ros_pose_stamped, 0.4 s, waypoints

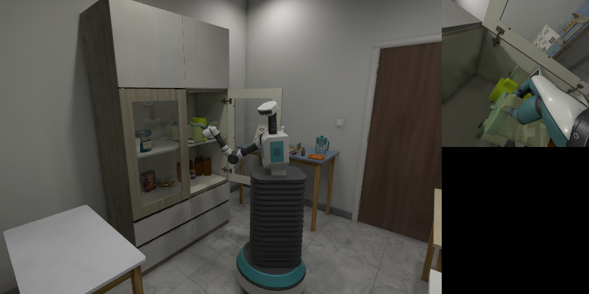R 585 -479 1259, 69 -71 11, -71 -70 -3, 9, tips 13 32 124, 23 51 124, 6 60 126, -10 42 56, -22 42 51. Base. Camera 348 1671 1558, 3 -97 -23, -100 -3 -1
pose: {position: {x: 0.5850, y: -0.4792, z: 1.2591}, orientation: {x: 0.612, y: -0.270, z: 0.690, w: 0.277}}
gripper: {position: 0.0091}
thumb: {thumb_x: 0.0133, thumb_y: 0.0315, thumb_z: 0.1243}
index: {index_x: 0.0228, index_y: 0.0511, index_z: 0.1241}
middle: {middle_x: 0.0057, middle_y: 0.0600, middle_z: 0.1256}
ring: {ring_x: -0.0101, ring_y: 0.0425, ring_z: 0.0558}
little: {little_x: -0.0221, little_y: 0.0422, little_z: 0.0507}
base: {forward: 0.0000, left: 0.0000, turn_left: 0.000}

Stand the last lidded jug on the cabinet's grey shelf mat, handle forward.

pose: {position: {x: 0.6510, y: -0.5454, z: 1.2576}, orientation: {x: 0.612, y: -0.269, z: 0.692, w: 0.272}}
gripper: {position: 0.0000}
thumb: {thumb_x: 0.0168, thumb_y: 0.0494, thumb_z: 0.1187}
index: {index_x: 0.0215, index_y: 0.0471, index_z: 0.1223}
middle: {middle_x: 0.0053, middle_y: 0.0505, middle_z: 0.1215}
ring: {ring_x: -0.0097, ring_y: 0.0412, ring_z: 0.0568}
little: {little_x: -0.0218, little_y: 0.0422, little_z: 0.0506}
base: {forward: -0.0001, left: -0.0001, turn_left: -0.001}
